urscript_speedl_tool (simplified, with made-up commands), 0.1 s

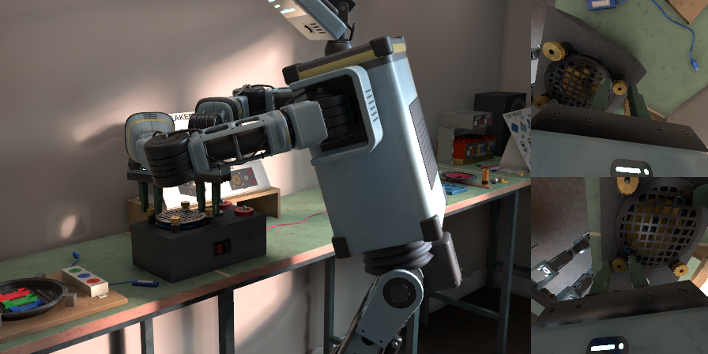R -146 422 1544, 2 100 -1, -87 2 49, 32. L -293 423 1550, 0 100 0, -88 0 47, 32. Base. Camera 576, 0 22 98, 100 0 0

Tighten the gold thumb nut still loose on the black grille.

right: speedl(in_tool([0.000, 0.000, 0.000, 0.00, 0.01, 0.81]), a=5)
right: rq_move(255)
left: speedl(in_tool([0.000, 0.000, 0.005, 0.00, 0.00, 0.77]), a=5)
left: rq_move(255)
set_base([0.000, 0.000, 0.00])
